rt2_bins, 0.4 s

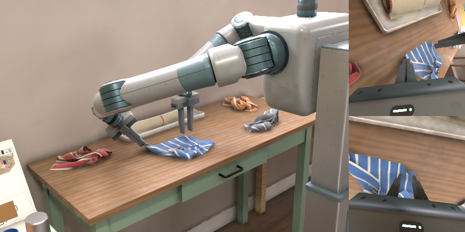R 619 43 912, 0 0 -100, -1 -100 0, 35. L 657 269 904, 0 -65 -76, -35 -71 61, 2. Base. Camera -717 1181 1622, 73 -59 -34, -64 -77 -4

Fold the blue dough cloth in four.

0 129 126 109 129 129 128 185 128 128 128 128 128 128 251 128 128 128
